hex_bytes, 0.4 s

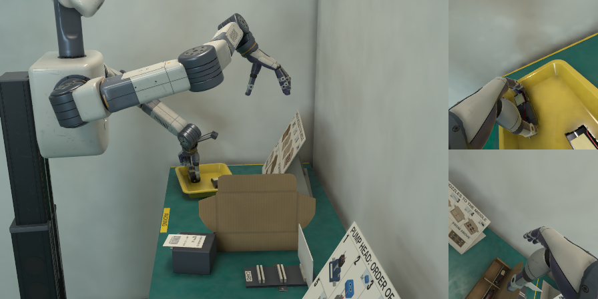R 126 374 1722, 0 100 0, 99 0 13, 96, tips 15 -12 123, 21 106 124, 4 106 125, -13 107 122, -28 104 102. L -135 811 2189, 12 99 3, 26 0 -97, 85, tips 15 2 125, 24 -99 126, 6 -99 125, -10 -41 58, -21 -40 53. Base. Camera 846, -1 31 95, 100 2 0

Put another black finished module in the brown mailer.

8008008008008008000008008008008008008008008008008008008008008008008548916577C47E886B440800800800800800800800800800800800800800800800800800800
